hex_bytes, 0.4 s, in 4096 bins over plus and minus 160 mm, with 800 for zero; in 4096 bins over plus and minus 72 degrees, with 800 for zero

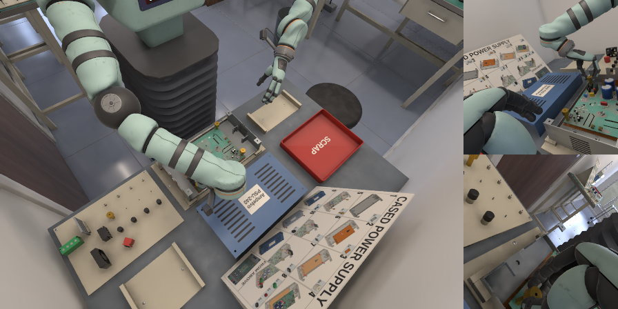R -46 683 264, 0 100 2, -78 -1 63, 9, tips 13 27 105, 18 49 105, 3 48 106. L 149 579 554, -45 86 -23, -14 19 97, 78, tips 12 6 104, 18 -84 105, 3 -85 106. Base. Camera 731, 7 88 48, 100 -8 0

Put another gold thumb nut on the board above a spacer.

7FE81381C8097FAA38FFF8008008008008008008008008007FB8037FE800800800093800800800800800800800800800800800800
